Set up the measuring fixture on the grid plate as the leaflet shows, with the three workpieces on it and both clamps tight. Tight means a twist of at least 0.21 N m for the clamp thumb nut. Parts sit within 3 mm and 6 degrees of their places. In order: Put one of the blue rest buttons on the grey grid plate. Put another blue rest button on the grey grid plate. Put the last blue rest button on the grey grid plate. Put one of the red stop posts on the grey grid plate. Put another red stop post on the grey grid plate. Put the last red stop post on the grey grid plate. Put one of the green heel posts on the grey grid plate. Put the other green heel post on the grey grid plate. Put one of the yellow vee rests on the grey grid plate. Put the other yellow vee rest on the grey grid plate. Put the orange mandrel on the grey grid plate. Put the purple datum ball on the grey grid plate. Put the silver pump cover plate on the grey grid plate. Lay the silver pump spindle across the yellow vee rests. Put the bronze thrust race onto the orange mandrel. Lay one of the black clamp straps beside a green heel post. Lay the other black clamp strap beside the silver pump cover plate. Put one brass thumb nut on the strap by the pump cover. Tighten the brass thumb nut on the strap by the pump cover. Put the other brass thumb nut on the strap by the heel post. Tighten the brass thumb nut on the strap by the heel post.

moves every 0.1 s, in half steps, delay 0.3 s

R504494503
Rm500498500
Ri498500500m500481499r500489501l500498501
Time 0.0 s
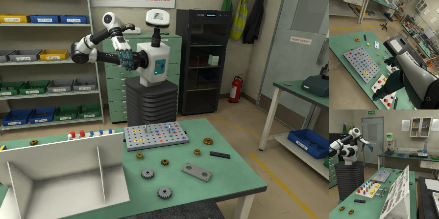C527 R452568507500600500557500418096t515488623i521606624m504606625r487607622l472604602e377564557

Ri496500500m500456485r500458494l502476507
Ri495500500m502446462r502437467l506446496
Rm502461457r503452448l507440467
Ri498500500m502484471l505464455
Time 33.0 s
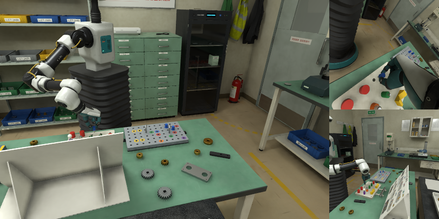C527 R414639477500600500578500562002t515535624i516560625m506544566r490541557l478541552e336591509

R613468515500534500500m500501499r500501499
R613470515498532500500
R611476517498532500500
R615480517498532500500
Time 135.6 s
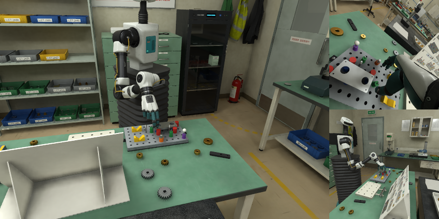C527 R487633480503600501527500404067t515506625i524588626m506588625r490540566l479539560e435625557

R409496430t500509500m500495500
R411500432t500503500i500495500m500496500
R413500432498500502500t500503500
R415504433t500503499i500497499m500497499
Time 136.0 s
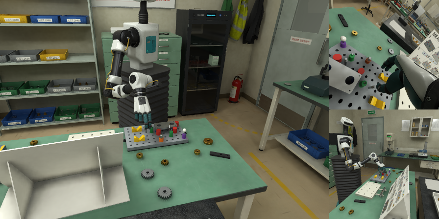C527 R474633469502600501526500404043t515517625i524576626m506575626r490540566l479539560e411614544

R415506431t501511498i499494499m500494498r500500498l500501498
R413510430t500501500i499500500m501500500r500499500l500501500
R413512430t500497501i500502501m500502501r500500501l500500501
R411514430500500502500r500500501
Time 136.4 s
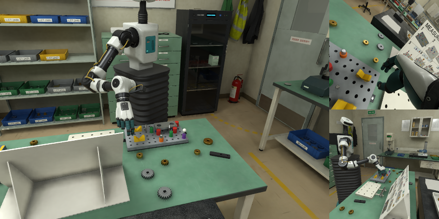C527 R455634455501600500526500404034t515523624i524571625m506571625r490540566l479539560e390595536

R413514430t500498500
R417516435498500502500
R424516440
R438518452498502502500
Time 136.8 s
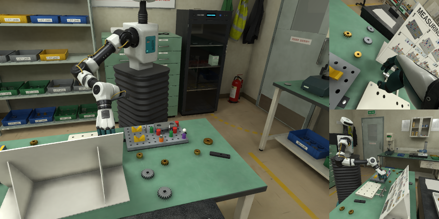C527 R437638440501600501527501404035t515522625i524572626m506572625r490540566l479539560e386585531

R455518465
R476516482
R493514495
R502508502
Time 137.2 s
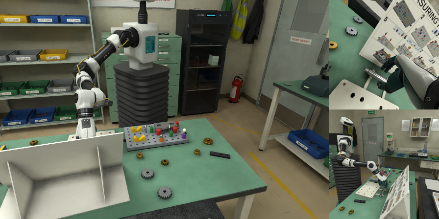C527 R422642428501600500526500403035t515522624i524572626m506572625r490540566l479539560e391587529

R501504504
hold
hold
hold
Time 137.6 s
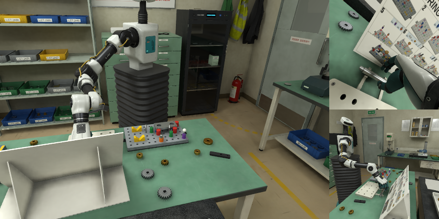C527 R420645427500600500526500403035t515522624i524572626m506572625r490540566l479539560e393589529

hold
hold
R503494507
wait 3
R501516504t500505500i500493500m500495500
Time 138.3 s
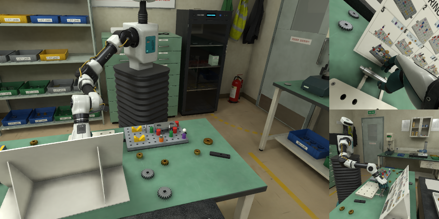C527 R421645427500600500526500403035t515522624i524572626m506572625r490540566l479539560e392589529

R501534506500498500500
R501536506t500505500i500493499m500495500
R502518502t500504500i500493499m500495500
R502504502t500504500i500494500m500495500
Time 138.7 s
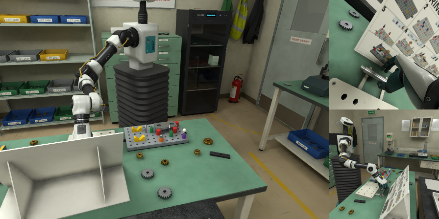C527 R421648428500600500526500404027t515526624i524567626m506568625r490540566l479539560e394591529

R501500504t500504500i500501500m500495500
Rt500499500i500502500m500495500
Rt500500499i500499500m500499500
Rt501511497i499492498m500495497r500500499l500500499
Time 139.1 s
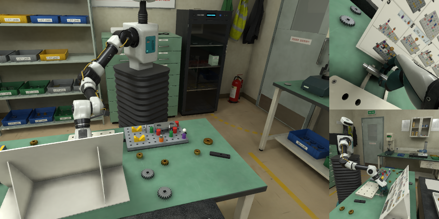C527 R421651428500600500527500404018t515529624i524562626m506562626r490540566l479539560e396593529

Rt502522493i498487496m499491495r500500497l501500497
Rt503528490i498485495m499487494
R500490502i498486495r500500497l501500497
R500480502r500500497l501500497
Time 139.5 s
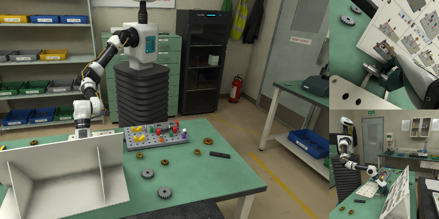C527 R421652428500600500527500404015t515531624i524560625m506561625r490540565l479539559e396593529

R505470507500492502500r500500497
R512464514500476500500r500500497l500500498
R522464526500464500500
R535466540500460500500r500501497l500500498
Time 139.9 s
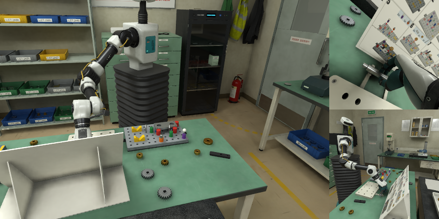C527 R421650428500600500528500404014t515531624i524560625m506561625r490540561l479539555e394592529

R545472549500460500500
R549478554500460500500
R551480554500460498500r499501499l500501499
R552482556500458498500
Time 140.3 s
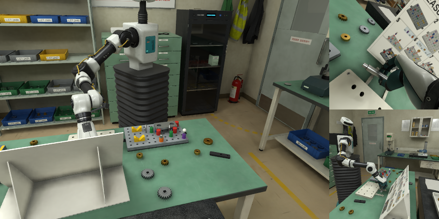C527 R428644436499600500555500417014t515531624i524560625m506561625r491540558l479539553e387584530

R551484554500460498500
R551486554500460500500r500501499l500501499
R551486554500460500500
R550486556502460500500
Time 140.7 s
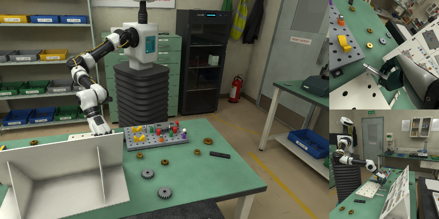C527 R439642446500600500576500436014t515531624i524560625m506561625r490541557l478540552e382577530

R551488554502460500500r500502499
R553488554500458500500
R551492554500460498500
R552490556500460498500
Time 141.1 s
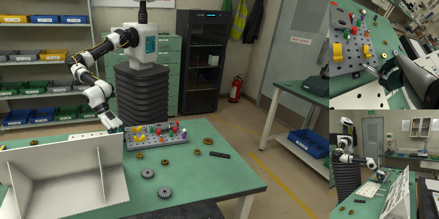C527 R448640455499600500590501457014t515531624i524560625m506561625r490542556l478541551e382576530

R551492554502460500500
R547494550500460500500
R544496547500458500500
R536496540500460500500
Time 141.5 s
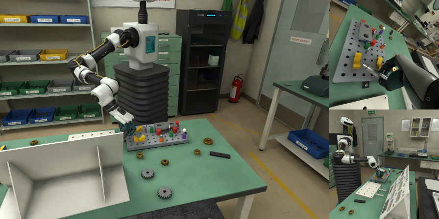C527 R458640466500600500599500484014t515531624i524560625m506561625r490543556l478541551e385582530

R531498533502460500500
R523500524502460500500
R516500517500468500500
R507498509500484500500
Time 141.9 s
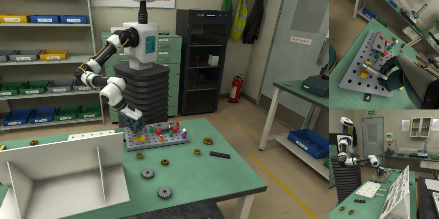C527 R466640475500600500599500516014t515531624i524560625m506561625r490543556l478541551e393591530

hold
hold
hold
hold
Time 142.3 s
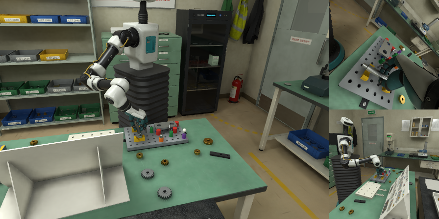C527 R468641476500600500596500527014t515531624i524560625m506561625r490543556l478541551e398595530

hold
R500496500
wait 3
R499496504t503527489i497485494m500489495l500501500
R499500504
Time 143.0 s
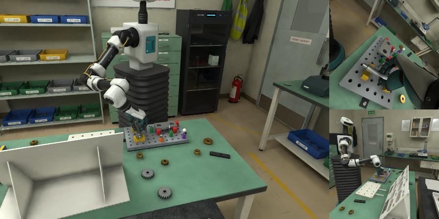C527 R468641475500600501596500526014t515531624i524560625m506561625r490543556l478541551e398595530

R499502504
R500504502
R500504502
R502504502
R502504502
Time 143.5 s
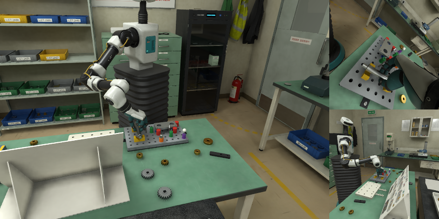C527 R467642476500600501596500526014t515531624i524560625m507561625r490543556l478542551e398596530

R502504502
R500504502
R499504504
R499502504
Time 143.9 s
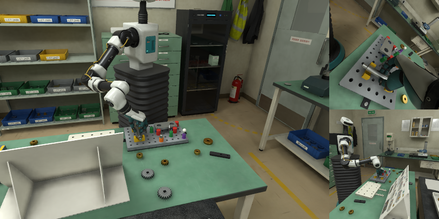C527 R468645476500600501596500526014t515531624i524560625m507561625r490543556l478542551e399597531

hold
hold
R502498502t501514496i498492498m499494498
R502496502t501500500i500499500m500499500
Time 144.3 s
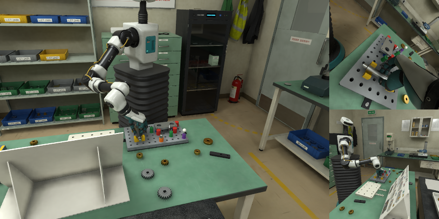C527 R467646476500600500596500526014t515531624i524560625m507561625r490543556l478542551e399598531

R502494502t500498500i500502500m500502500
R500488502t500497500i500504500m500504500
R500474502t500491499i500511499m500511499r500499502l500499501
R502456502498504500500t500479500i500522500m500522500r500496504l501498505
R516442502500514500500i500520500m500520500r500499505l500499503
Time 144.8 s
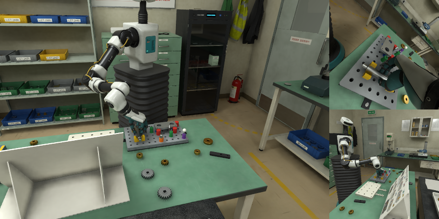C527 R468645476500600500596500526019t515529624i524562626m507562625r490543556l478542551e399598531

R536436501500526500500i500515500r500499503l501499505
R565444500500532500500i500509499r500501504l501499504
R589456499500534500500t500499500i500502500
R604472497500534500500i500499500r500500503l500500502
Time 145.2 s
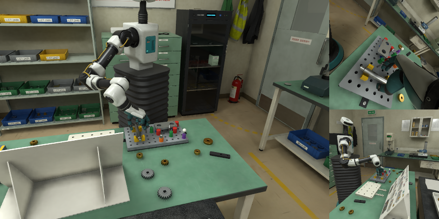C527 R469637476500600500598500520059t515510624i524583626m507584625r490541560l478540555e397594529

R608482496498534500500l500500501
R608490496498534500500r500500502
R607496498500536500500r500499501
R607500498500536502500r500499501
